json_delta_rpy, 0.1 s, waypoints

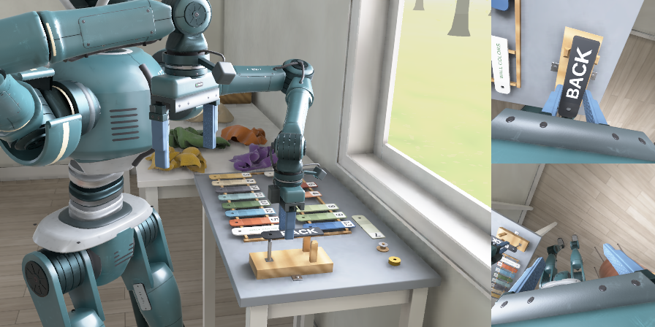R 376 -179 412, 0 0 -100, 0 -100 0, 110. L 359 223 103, 1 0 -100, 70 -71 1, 39. Base. Camera 869 -810 668, -49 81 -33, 85 53 3

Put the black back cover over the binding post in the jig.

{"right": {"position": {"x": 0.1, "y": -0.1, "z": -0.1}}, "left": {"position": {"x": 0.3, "y": 0.4, "z": -1.0}, "rotation": {"roll": 0.5, "pitch": 0.3, "yaw": -0.2}, "grip": 0.30}, "base": {"forward": -0.1, "left": 0.0, "turn_left": 0.0}}
